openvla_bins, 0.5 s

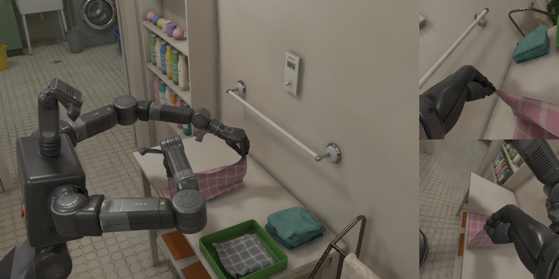R -148 135 1640, -3 85 53, -3 -53 85, 0, tips 14 52 119, 22 55 125, 4 53 124, -12 50 121, -28 53 109. L 133 62 1743, 42 78 46, -84 15 51, 0, tips 13 -48 124, 22 -51 126, 4 -47 126, -12 -47 122, -27 -49 109. Base. Camera 1841, -2 -86 -50

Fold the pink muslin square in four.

135 134 114 130 128 128 0 128 128 128 128 128 128 128 128 128 128 128 128 128 128 128 139 138 108 128 133 123 0 128 128 128 128 128 128 128 128 128 128 128 128 128 128 128 128 128 128
